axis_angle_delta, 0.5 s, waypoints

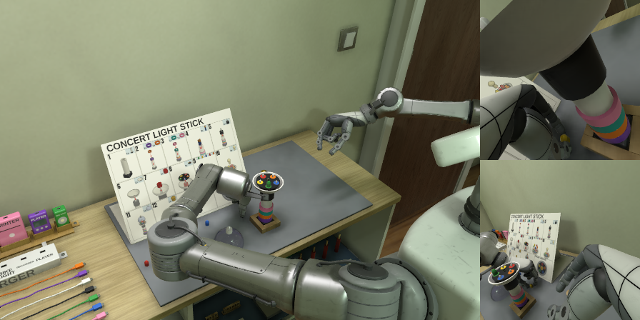R 590 -217 214, -20 68 -71, 96 27 0, 11, tips 15 31 134, 16 71 135, 7 47 80, -11 43 71. L 677 31 26, 3 -3 -100, -72 70 -4, 4, tips 16 -36 134, 17 -66 135, 7 -47 81, -11 -44 71. Base. Camera -137 686 986, 64 -50 -59, -60 -80 3

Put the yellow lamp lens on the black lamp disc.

right position: 0.0 0.0 0.0; gripper: 1.1; thumb: 0.0 0.0 0.0; index: 0.0 0.0 0.0; middle: -0.1 0.0 0.0; ring: 0.0 0.0 0.0
left position: 0.0 0.0 0.0; gripper: 0.0; thumb: 0.1 -1.0 -0.2; index: 0.1 1.0 -0.2; middle: 0.0 0.0 -0.3; ring: 0.0 0.0 -0.3
base: 0.0 0.0 0.0
